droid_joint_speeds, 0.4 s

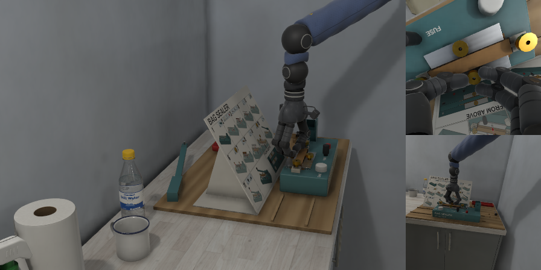R joints 103 41 -119 109 -68 2 77, 715 -250 96, 0 0 -100, 20 98 0, 12, tips 0 -19 158, 15 17 160, -15 14 160. Torso joints 836. Base. Camera 118 1112 657, 54 -78 -32, -83 -56 -3

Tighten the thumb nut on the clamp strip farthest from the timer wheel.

[-0.02, 0.01, 0.03, -0.01, -0.03, 0.00, 0.25, 1.00, 0.000, 0.000, 0.000, 0.000, 0.000, 0.000, 0.000, 0.000, 0.000, 0.000, 0.000, 0.000, 0.000]
